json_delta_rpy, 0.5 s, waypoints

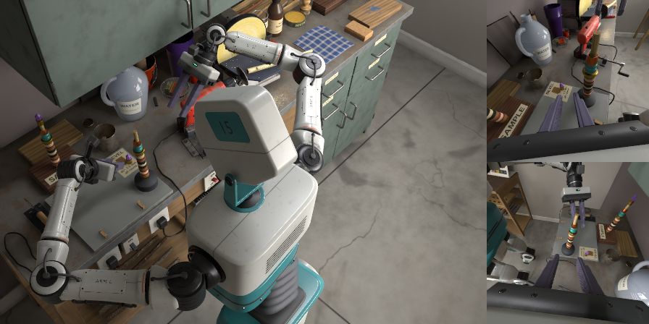R 489 -194 256, 6 66 -75, 100 -8 0, 44. L 553 33 148, 25 -66 -71, -93 -36 1, 28. Base. Camera -378 598 1436, 38 -50 -78, -78 -63 2

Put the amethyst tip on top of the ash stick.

{"right": {"position": {"x": -0.3, "y": 0.0, "z": 0.2}, "rotation": {"roll": 0.1, "pitch": 0.0, "yaw": 0.0}}, "left": {"position": {"x": 65.5, "y": -84.9, "z": -85.7}, "rotation": {"roll": 0.1, "pitch": -0.8, "yaw": -21.0}}}
